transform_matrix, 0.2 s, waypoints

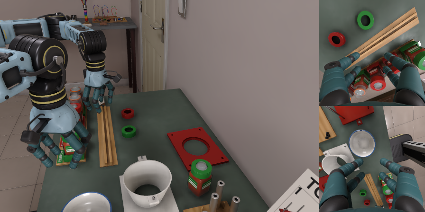R 373 -270 189, 0 0 -100, -95 31 0, 35, tips 19 -26 131, 19 25 131, -19 25 131, -19 -25 131. L 451 67 120, -1 0 -100, -58 -82 0, 52, tips 18 34 131, 19 -34 131, -19 -34 131, -19 35 131. Base. Camera 472 -683 538, 22 83 -51, 97 -24 2
right matrix: -0.305 -0.952 -0.001 0.373 -0.952 0.305 0.005 -0.270 -0.004 0.002 -1.000 0.189; gripper: 0.035; thumb: 0.019 -0.026 0.131; index: 0.019 0.025 0.131; middle: -0.019 0.025 0.131; ring: -0.019 -0.025 0.131
left matrix: 0.817 -0.577 -0.009 0.451 -0.577 -0.817 0.001 0.067 -0.008 0.004 -1.000 0.120; gripper: 0.052; thumb: 0.018 0.034 0.131; index: 0.019 -0.034 0.131; middle: -0.019 -0.034 0.131; ring: -0.019 0.035 0.131
base: 0.000 0.000 0.000

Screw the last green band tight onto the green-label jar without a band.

right matrix: -0.305 -0.952 -0.001 0.373 -0.952 0.305 0.006 -0.270 -0.005 0.003 -1.000 0.189; gripper: 0.036; ring: -0.019 -0.024 0.131
left matrix: 0.778 0.628 0.002 0.542 0.628 -0.778 0.007 0.029 0.005 -0.004 -1.000 0.066; gripper: 0.053; thumb: 0.019 0.035 0.131; ring: -0.019 0.034 0.131
